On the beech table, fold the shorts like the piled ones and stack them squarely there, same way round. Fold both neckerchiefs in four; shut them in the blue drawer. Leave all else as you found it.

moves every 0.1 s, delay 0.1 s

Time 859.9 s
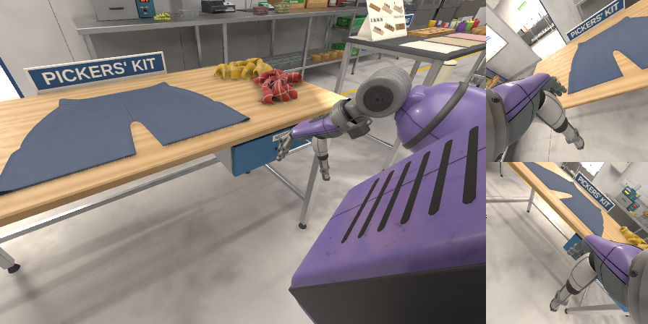C538 R536583353500600500423500564096t515488623i521606624m504606625r487607622e608552290 L421535307500600500577500436096t515512623i521394624m504394625r487393622e413510224 E450538

hold
E510499
E535498
E568496
E599494
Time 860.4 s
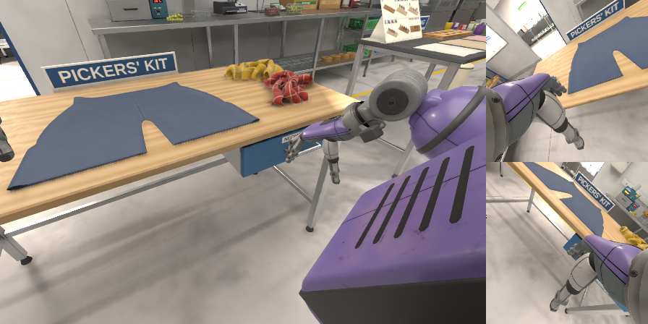C538 R545583350500600500428500569096t515488623i521606624m504606625r487607622e612553282 L427535312500600500572500431096t515512623i521394624m504394625r487393622e413510230 E454537

E617492
E617492
E597494
E563496
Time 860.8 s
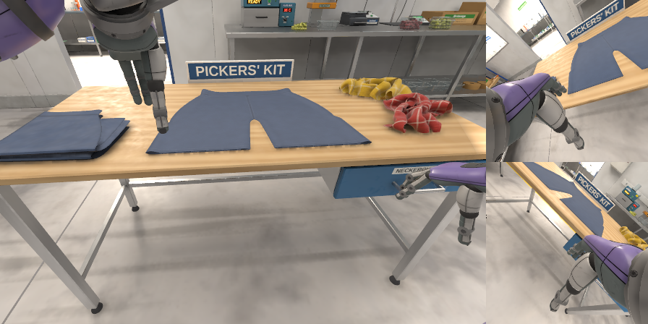C536 R596584317500600500467500594096t515488623i521606624m504606625r487607622e625553226 L474536336500600500533500406096t515512623i521394624m504394625r487393622e424511269 E481536

hold
hold
hold
hold
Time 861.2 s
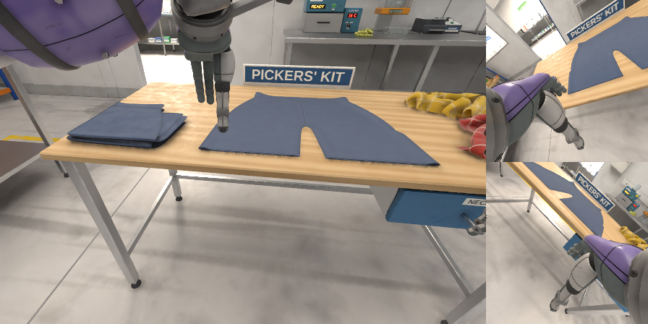C535 R609584301500600500482500598096t515488623i521606624m504606625r487607622e623553206 L492536339500600500518500402096t515512623i521394624m504394625r487393622e432511281 E490535

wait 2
E499502
E495517
E488545
E479579
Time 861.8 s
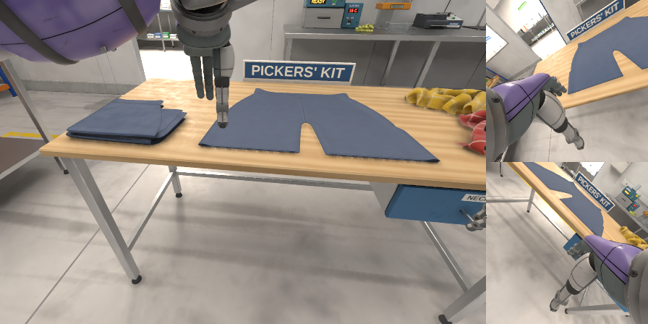C536 R609583302500600500482500598096t515488623i521606624m504606625r487607622e623553207 L491536339500600500518500402096t515512623i521394624m504394625r487393622e432511281 E490536

E473603
E471608
E475592
E484559
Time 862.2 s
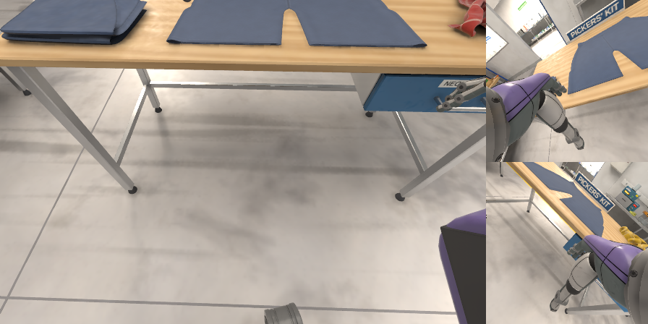C561 R600575318500600500471500596096t515488623i521606624m504606625r487607622e625544226 L479527343500600500529500404096t515512623i521394624m504394625r487393622e426502278 E483560

hold
hold
hold
hold
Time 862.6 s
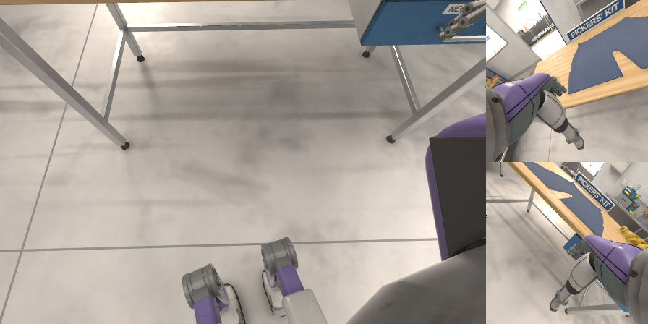C569 R596572325500600500467500595096t515488623i521606624m504606625r487607622e625542234 L474525344500600500533500405096t515512623i521394624m504394625r487393622e424500278 E481569

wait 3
R500496500e499501501 L500496500e501503502
R500490500e498500502 L500489499e504503503
R500484500e498496502 L501483499e505499503
R500479500e499490502 L501479499e506494502
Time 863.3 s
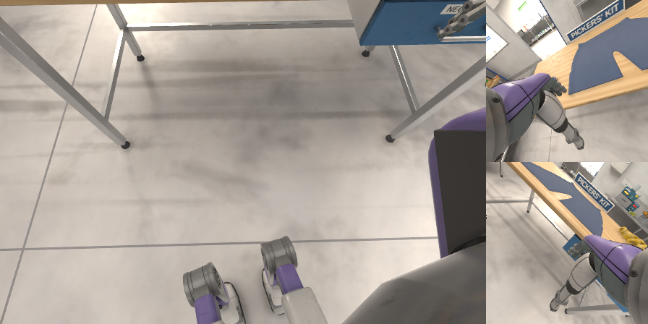C569 R596572326500600500467500595096t515488623i521606624m504606625r487607622e624544235 L474525345500600500533500406096t515512623i521394624m504394625r487393622e425502279 E481569

R500474500500500500500e500485503 L500474500501500500500e507489501
R500469500e500484505 L500469500e509486501
R500472500e500485504 L500472500e509486501
R500476500e500484503 L500475500e507485500
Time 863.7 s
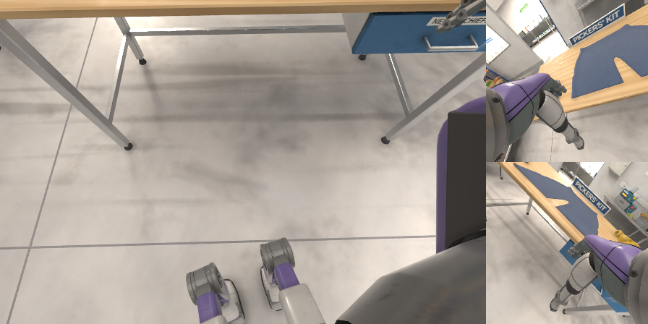C569 R595570328500600500467500595096t515488623i521606624m504606625r487607622e623548239 L474523347500600501533501406096t515512623i521394624m504394625r487393622e427507282 E481569

R500481500500500500500e500485501 L500481500e505486500
R500480500e499486502 L500481500e505486500
R500478500e499485502 L500479500e505485500
R500478501e499484502 L500478501e506484500
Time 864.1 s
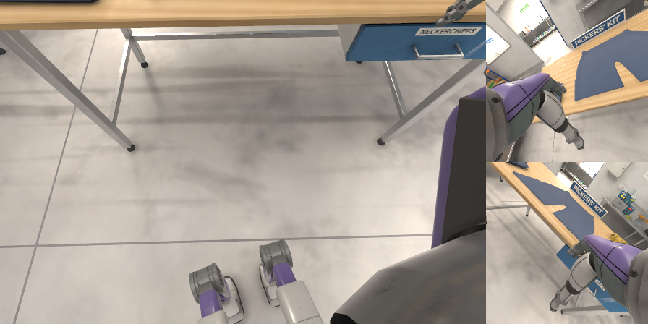C569 R595570330500600500467500595096t515488623i521606624m504606625r487607622e623550242 L473522349500600501533501406096t515512623i521394624m504394625r487393622e429510284 E481569

R500478500e499483502 L500478500e506484500
R500476500e499482502 L500476500e507483500
R500477500e499483502 L499478500e507485500
R500478500e499483502 L500478501e508485500
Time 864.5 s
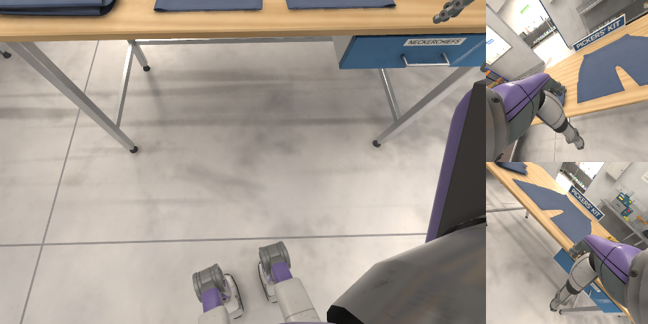C569 R594569332500600500467499595096t515488623i521606624m504606625r487607622e621553245 L472522351500600501533501406096t515512623i521394624m504394625r487393622e431513285 E481569

R500483500e498485501 L500483501e507488500
R500488500e497489500 L500489501e507493499
R500495500e497496501 L500497500499500500500e506502501
Re499501501 L500501500e505505501
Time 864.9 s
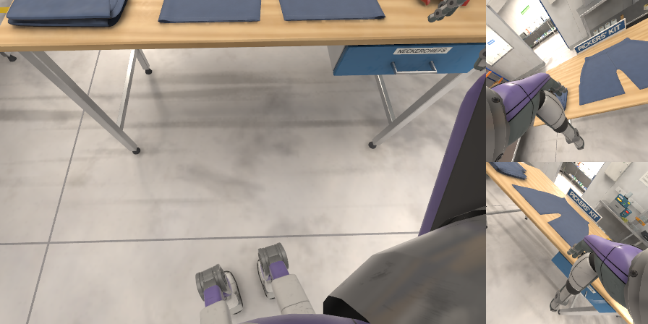C569 R593571334500600500467500595096t515488623i521606624m504606625r487607622e620556248 L471524353500600501533501406096t515512623i521394624m504394625r487393622e433517287 E481569

hold
R500498500500500500500
hold
hold
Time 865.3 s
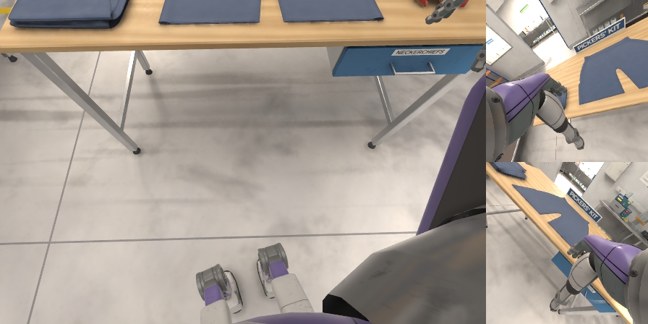C569 R593572334500600500467500595096t515488623i521606624m504606625r487607622e619557248 L471525353500600500533500405096t515512623i521394624m504394625r487393622e434519288 E481569

E500486
E500460
E500431
E500415
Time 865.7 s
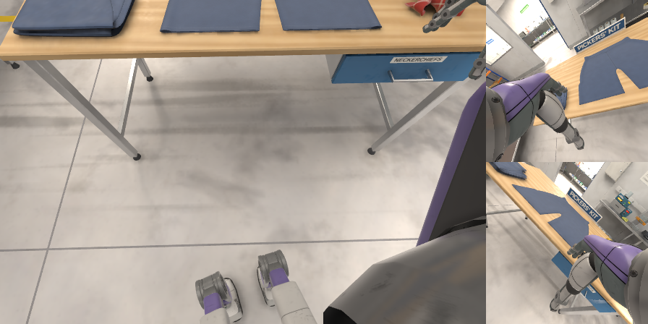C566 R593573333500600500467500595096t515488623i521606624m504606625r487607622e619557247 L471525352500600500533500405096t515512623i521394624m504394625r487393622e434520287 E481566

E500420
E500446
hold
hold
